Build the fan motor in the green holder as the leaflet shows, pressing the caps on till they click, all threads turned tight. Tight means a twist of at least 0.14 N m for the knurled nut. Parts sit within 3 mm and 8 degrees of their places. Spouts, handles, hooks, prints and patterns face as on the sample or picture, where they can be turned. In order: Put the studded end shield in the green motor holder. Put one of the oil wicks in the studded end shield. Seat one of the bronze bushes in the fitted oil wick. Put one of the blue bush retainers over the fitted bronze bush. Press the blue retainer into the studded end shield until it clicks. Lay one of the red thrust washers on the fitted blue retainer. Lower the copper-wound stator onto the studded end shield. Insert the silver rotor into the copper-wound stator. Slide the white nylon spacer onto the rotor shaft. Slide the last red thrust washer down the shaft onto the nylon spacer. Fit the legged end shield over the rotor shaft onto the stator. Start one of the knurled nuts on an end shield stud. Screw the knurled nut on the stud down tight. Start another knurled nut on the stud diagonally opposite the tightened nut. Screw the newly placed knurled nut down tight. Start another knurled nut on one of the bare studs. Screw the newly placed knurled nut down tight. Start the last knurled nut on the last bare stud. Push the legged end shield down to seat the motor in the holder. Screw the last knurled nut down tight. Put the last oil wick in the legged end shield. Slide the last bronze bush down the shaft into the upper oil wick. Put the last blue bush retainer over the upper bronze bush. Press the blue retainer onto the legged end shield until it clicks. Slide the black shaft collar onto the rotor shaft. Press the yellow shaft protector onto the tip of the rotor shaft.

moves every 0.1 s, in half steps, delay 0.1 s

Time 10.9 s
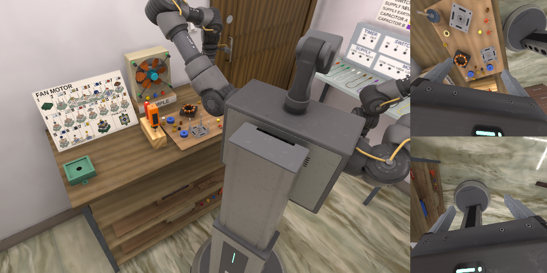C542 R645700435500600500581500442110e683582420 L508668537500600500502500400110e464574498

R500540500e499540498 L501540502e500542500
R500542500e499542498 L500542500e499542498
R500544500e500544500 L500542500e499544498
R500546500e500546500 L499544498e500546500
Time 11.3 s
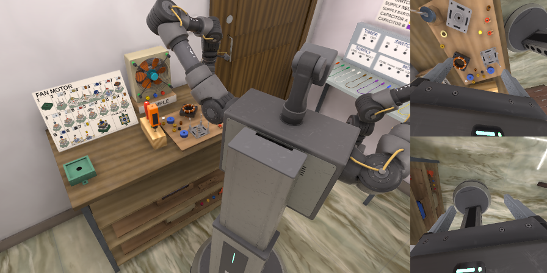C542 R645709435500600500581500442110e683591420 L508677537500600500502500400110e464583498

R500542500e499542498 L500542500e499544498
R500536500e499538494 L500538500e500540496
R500526500e497526490 L500528500e501532493
R501516497 L499516498e500520496
